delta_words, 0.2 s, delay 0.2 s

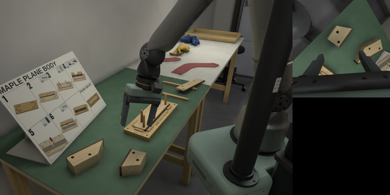R -27 417 607, -21 95 -21, -88 -28 -37, 84. Camera 1365, 0 47 88, 100 -1 0

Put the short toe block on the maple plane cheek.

R left 6 down 39 near 33 tipaway 6 cw 29 tipright 7
